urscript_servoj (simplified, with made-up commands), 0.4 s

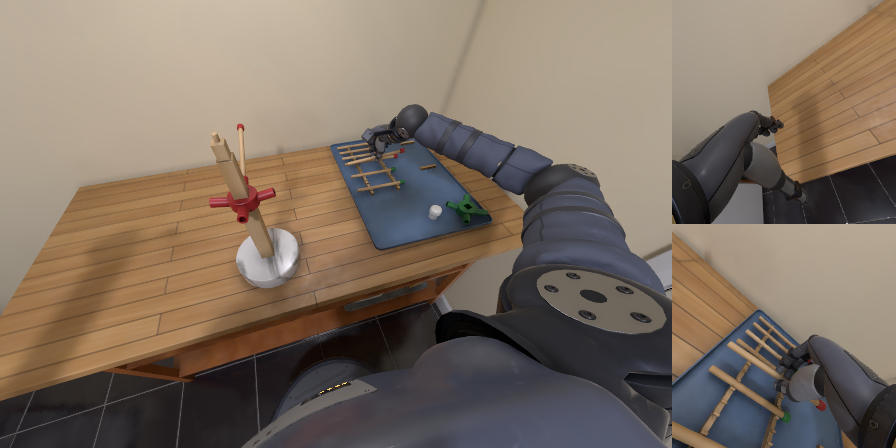R joints 61 63 -61 90 49 -56 36, 643 -419 67, 14 -8 -99, 98 -10 15, 6, tips 14 37 125, 21 58 125, 4 57 124, -10 40 66, -21 39 60. L joints 74 106 -50 127 93 -73 26, 380 419 234, 0 0 -100, -100 0 0, 96, tips 15 12 123, 21 -106 124, 4 -106 125, -13 -107 122, -28 -104 102. Torso joints 602. Base. Camera 119 -32 507, 56 -26 -78, -42 -91 0
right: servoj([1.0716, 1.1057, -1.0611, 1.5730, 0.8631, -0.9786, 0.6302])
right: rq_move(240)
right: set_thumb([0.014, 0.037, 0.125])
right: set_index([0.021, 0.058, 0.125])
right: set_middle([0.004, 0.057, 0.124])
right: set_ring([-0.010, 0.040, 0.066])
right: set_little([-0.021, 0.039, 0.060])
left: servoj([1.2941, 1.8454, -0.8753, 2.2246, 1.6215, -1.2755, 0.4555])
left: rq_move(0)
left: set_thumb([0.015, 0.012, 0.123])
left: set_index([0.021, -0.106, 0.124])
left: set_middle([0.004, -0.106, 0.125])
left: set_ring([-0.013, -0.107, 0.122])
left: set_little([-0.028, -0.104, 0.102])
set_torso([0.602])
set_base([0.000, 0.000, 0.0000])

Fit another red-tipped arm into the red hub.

right: servoj([1.2064, 1.1035, -1.0956, 1.7669, 0.8583, -1.2349, 0.4865])
right: rq_move(255)
right: set_thumb([0.014, 0.046, 0.122])
right: set_index([0.021, 0.055, 0.124])
right: set_middle([0.004, 0.052, 0.121])
left: servoj([1.2947, 1.8443, -0.8733, 2.2229, 1.6229, -1.2781, 0.4547])
set_torso([0.601])
set_base([0.000, 0.000, -0.0001])
